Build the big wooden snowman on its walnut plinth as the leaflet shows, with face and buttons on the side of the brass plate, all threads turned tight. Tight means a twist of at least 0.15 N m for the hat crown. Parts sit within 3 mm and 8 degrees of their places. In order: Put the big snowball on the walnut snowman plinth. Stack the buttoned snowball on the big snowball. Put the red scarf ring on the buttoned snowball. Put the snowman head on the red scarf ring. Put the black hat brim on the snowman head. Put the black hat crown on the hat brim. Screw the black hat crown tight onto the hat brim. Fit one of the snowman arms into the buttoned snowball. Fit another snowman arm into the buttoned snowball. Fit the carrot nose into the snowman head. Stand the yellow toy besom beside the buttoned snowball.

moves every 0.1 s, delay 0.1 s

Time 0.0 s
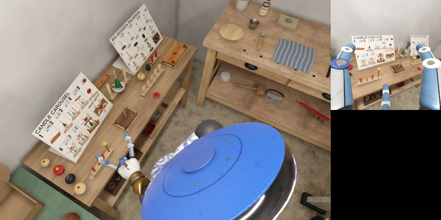C559 R450732338439519577578536552142t500418647i571541647m429541647e537667329

hold
R499502500498501500500
R495508497491504501500
R488519492478509502500
R479528484465515505500
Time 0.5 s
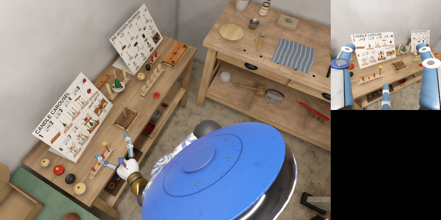C559 R449735337443527577579541545142t500418647i571541647m429541647e536667328

R470533473455521508500
R460532462449525512500
R450524454447528515500
R443512452449529517500
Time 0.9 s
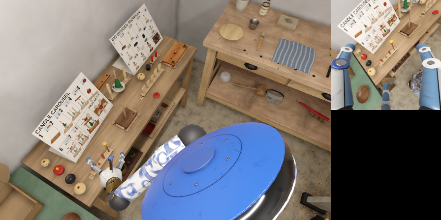C559 R432751321461573556573561470142t500418647i571541647m429541647e519668323

R441500458455526518500e472506491
R448493468465520515500
R464492479477513511500
R482495491488506506500
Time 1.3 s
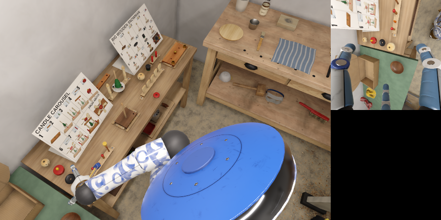C559 R412751306459587528546546424142t500418647i571541647m429541647e509670320

hold
hold
hold
hold
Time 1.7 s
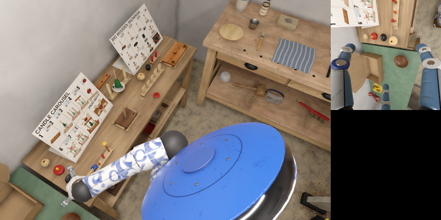C559 R410750304457587524542542420142t500418647i571541647m429541647e508670320

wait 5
R499501501t500506500i495497500m505497500
R497504502t500511500i490495500m510494500
R492511505t500511500i490494500m510494500
R487517508t500509500i491495500m509495500
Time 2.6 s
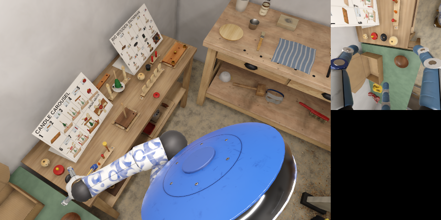C559 R409751305457587523542542420130t500427647i563537647m437536647e507671320

R481523510500500501500t500506500i491494500m509495500
R478529512t500505500i491495500m509495500
R479532513t500505500i491495500m509495500
R481533512t500507500i491495500m509495500
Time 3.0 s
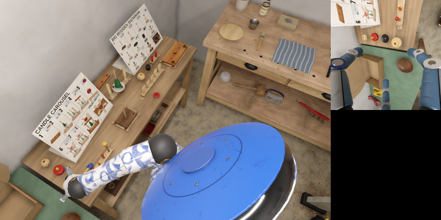C559 R399764310457587524542543420105t500436647i551529647m449529647e496675318

R485536509t500508500i491494500m510494500
R490540506t500508500i490494500m510494500e479513489
R495542503t500508500i490494500m510494500e481513486
R499543500t500508500i496498500m504498500e481514486
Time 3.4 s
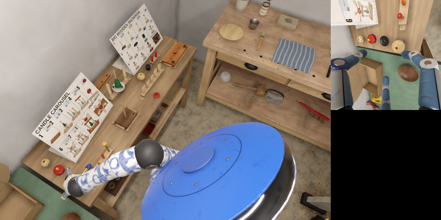C559 R394779313457587524542543420083t500445647i541523647m459523647e489679316

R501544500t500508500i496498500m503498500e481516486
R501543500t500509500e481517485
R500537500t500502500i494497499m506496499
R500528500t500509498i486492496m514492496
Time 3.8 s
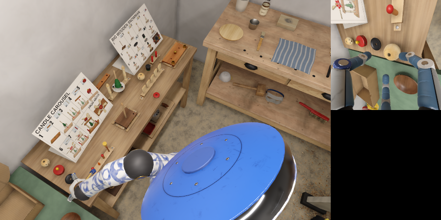C559 R394798313457587524542543420069t500456647i536521647m463521647e480686310

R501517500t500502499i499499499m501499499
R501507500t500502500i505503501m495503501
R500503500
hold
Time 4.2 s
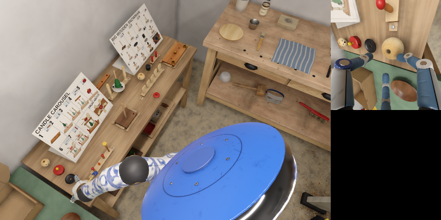C559 R395804313457587523542543420063t500459646i533519646m466519646e477690306

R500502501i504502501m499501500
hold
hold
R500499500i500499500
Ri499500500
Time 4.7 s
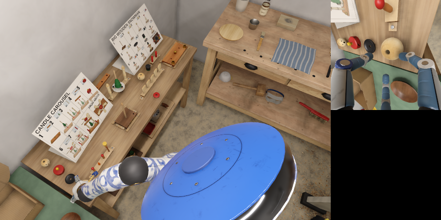C559 R394805313457587523542543420067t500459647i536521647m464521647e476690305

Ri499500500
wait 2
R502495500501502500500
R506491500501505500500
R514488501500509500500
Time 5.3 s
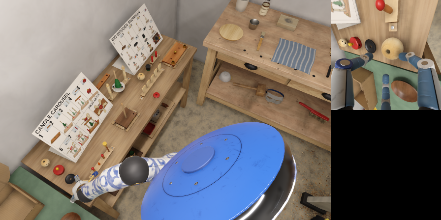C559 R396803313457587526539543419067t500459647i536521647m464521647e478689305

R519489503500512500500
R515500505500510500500
R507511506500506500500
R501512504
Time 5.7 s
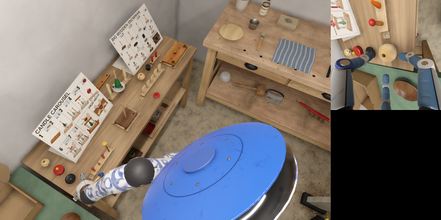C559 R401802315461587531528543414067t500459647i536521647m464521647e481687304

R499507502500501500500
R499503502
R499502502
hold
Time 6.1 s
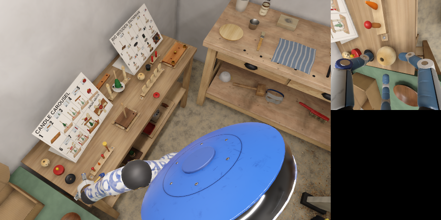C559 R401805316461587531527543414067t500459647i536521647m464521647e479689302

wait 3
R500500500
hold
hold
R499502501
R498505502
R495511504500500499500
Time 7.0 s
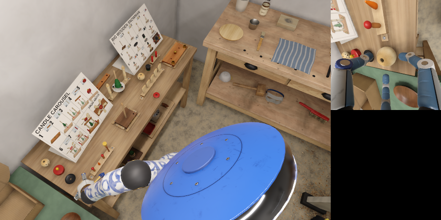C559 R401806316461587531527543414067t500459647i536521647m464521647e478690302

R493516505
R493516506
R494513506
R496508504
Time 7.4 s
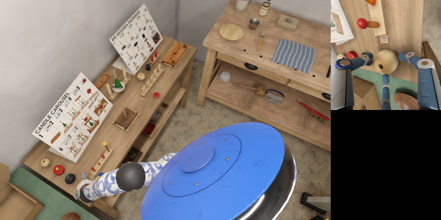C559 R398813319462587531527543414067t500459647i536521647m464521647e473695301

R498504501
hold
R500500500
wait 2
Rt500506500i495497500m505497500
Rt500511500i490494500m510494500
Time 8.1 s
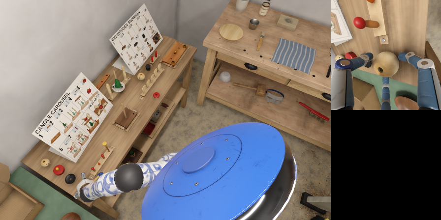C559 R397814319462587531527543414066t500459647i535520647m464520647e472696301

Rt500503499i496498499m504498499
Rt500505498i492495497m508496497
Rt500510497i486492495m513492495
Rt500512497i484491495m515491495
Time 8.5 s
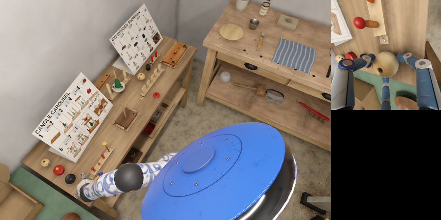C559 R397814319462587531527543414056t500464646i531518646m469518646e472696301

hold
hold
hold
R500496500
R500487500
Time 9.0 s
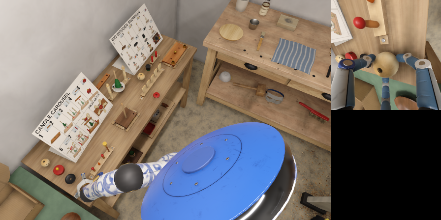C559 R397813319462587531527543414053t500465646i530517646m470517646e472696301

R501477501
R501463501
R500451500
R500445500
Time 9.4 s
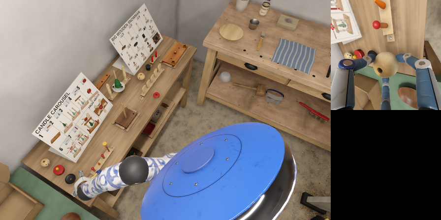C559 R397801319462587531527543414053t500465646i530517646m470517646e477690306

R500445501
R502450506500501500500
R506457514500503499500
R512469529499506499500
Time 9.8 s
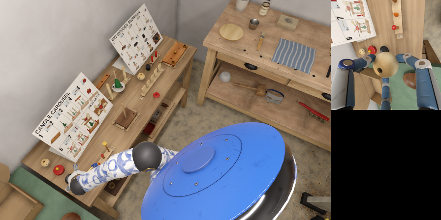C559 R398779321462587531526543414053t500465646i530517646m470517646e487680314

R517482543499508499500
R520489551499510499500
R521492553500511499500
R522493555500511499500
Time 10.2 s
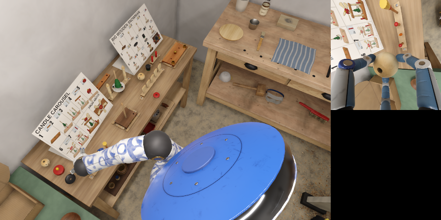C559 R405771340467588535516541410053t500465646i530517646m470517646e495675322

R523493555500510499500
R523493555500511499500e511496510
R523493555500511499500e508498508
R522492555501511500500
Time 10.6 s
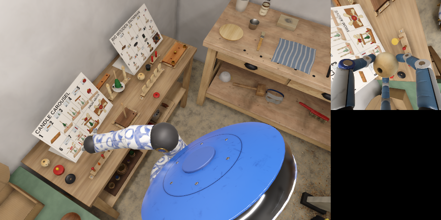C559 R416768367474588539500541409053t500465646i530517646m470517646e501672329

R522493556501511500500
R522493556501511500500
R522493555501511500500
R523492555501510500500
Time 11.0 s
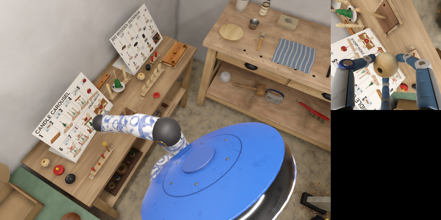C559 R425765392481588543485541410053t500465646i530517646m470517646e503672334

R523493555501510500500
R522493554502511500500
R520495551502510500500
R517499542501508500500
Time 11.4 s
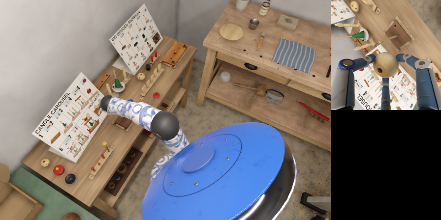C559 R434763412487588547473542413053t500465646i530517646m469517646e501673338

R513504531501506500500
R507504517
R502503506501501500500i485491495m515493496
R500502501
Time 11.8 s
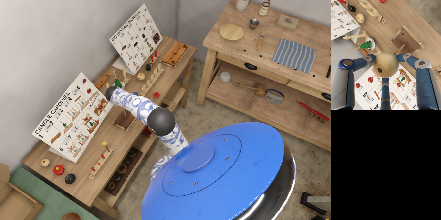C559 R438764424490587548467543416053t500465646i530517646m470517646e498675343

R500502500
hold
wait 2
R500500500
hold
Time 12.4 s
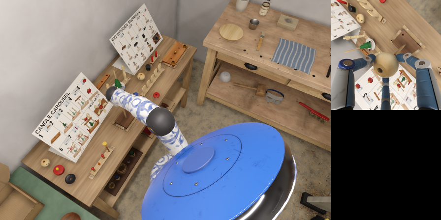C559 R438765424491587548467543416053t500465646i530517646m470517646e498675343

hold
R500500500
R500502500
R500504500
R500506500
R500508500
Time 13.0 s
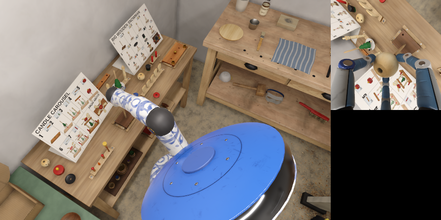C559 R438766424491587548467543416053t500465646i530517646m470517646e497675344

R500511500
R500515500
R500519500
R500523500
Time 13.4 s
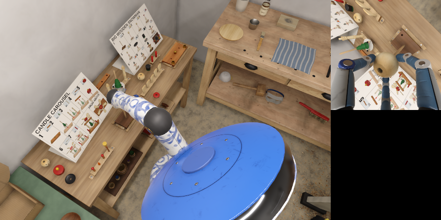C559 R438771424491587548467543416053t500465646i530517646m470517646e495676344

R500526500
R500529500
R500530500e481511502
R500529500
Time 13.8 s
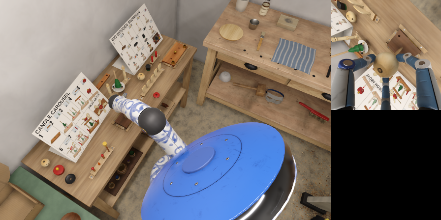C559 R438784424491587548467543416053t500465646i530517646m470517646e487681346

R500528500
R500529500
R500529500
R500528500
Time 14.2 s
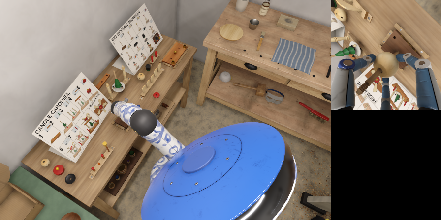C559 R438795424491587548467543416053t500465646i530517646m470517646e481685348

R500526500i484493495m514491496
R500521500
R500515500
R500509501
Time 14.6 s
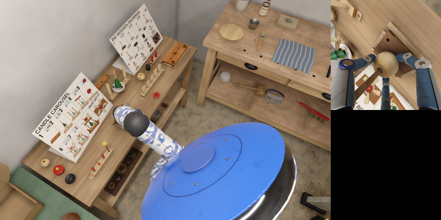C559 R438807424491587548467543416053t500465646i530517646m470517646e474692349

R499504501
hold
hold
R499501501t500505499i492496498m507496498
Rt500499500i499500500m500500501
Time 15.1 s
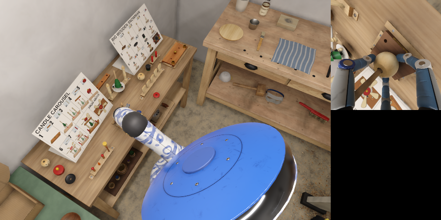C559 R438809424491587548467543416053t500466646i530517646m470517646e473693350

Ri501500500m499500500
Rt500499500i501501500m498501500
Rt500498500
R500500500t500497500i501501500m497502500
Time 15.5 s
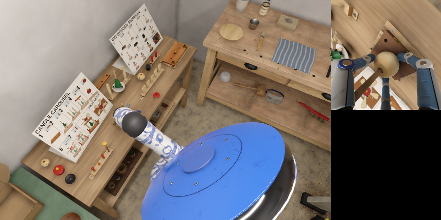C559 R438809425491587548467543416058t500464646i533519646m468518647e473693350

Rt500495500i503502500m496503500
Ri504503500
hold
R501497499i504503500
R501493497
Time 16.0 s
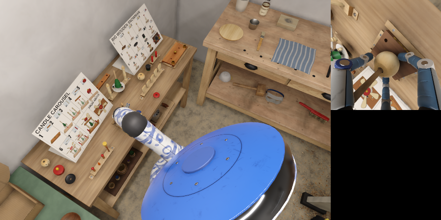C559 R438809425491587548467543416065t500459646i535519646m465520647e473693350

R504483492i501501500
R508475487m499500500
R516470479i499499500
R524467473
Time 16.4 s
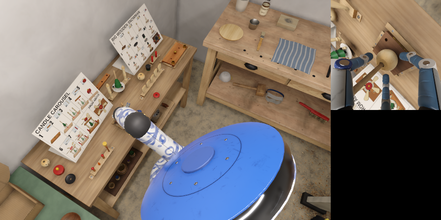C559 R440802421490587548467543416068t500459646i538522646m464521647e477688346

R526462472
R524458476
R517454485
R509452494e544483491
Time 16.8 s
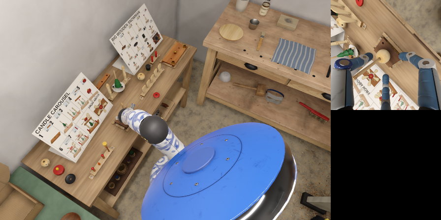C559 R450786410490587548467543416068t500459646i537521646m464521646e495675336

R499456506
R490463513
R489475514
R492487509
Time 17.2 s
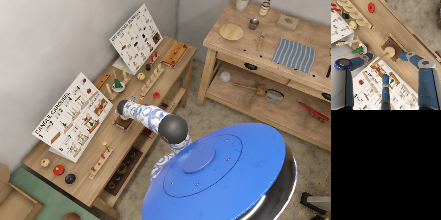C559 R450766412490587548467543416068t500459646i537521646m464521646e508670335

R496495504
hold
hold
hold
B505496506
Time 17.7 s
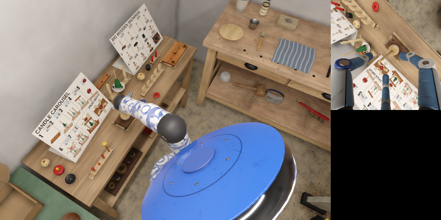C559 R448764413491587548467543416068t500459646i537521646m464521646e507671335

B513490517
B522484528
B530479537
B536475546
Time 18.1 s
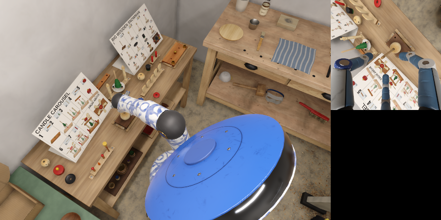C559 R444764416488587548471543415068t500459646i537521646m464521646e506670340

B541472552
B544470555
B544470554
B541472551
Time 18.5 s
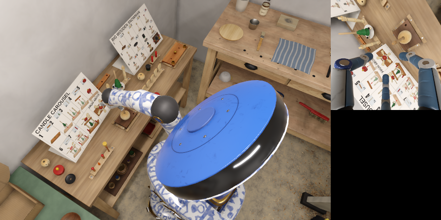C559 R427764421481587546484543411068t500459646i537521646m464521646e500670355

B537475546
B530479538
B522484528
B513490517
